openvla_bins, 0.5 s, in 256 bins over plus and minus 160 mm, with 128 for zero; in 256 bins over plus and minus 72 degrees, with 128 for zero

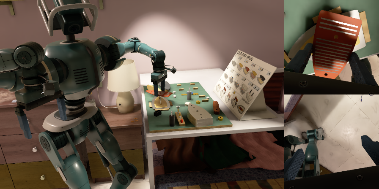R -281 89 702, 6 92 38, -55 35 -76, 110. L 102 -15 1377, 6 92 38, -53 35 -77, 71. Base. Camera 603, -6 -92 -38

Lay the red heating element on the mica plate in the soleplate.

128 128 128 128 128 128 255 128 128 128 134 211 162 155 128 128 128
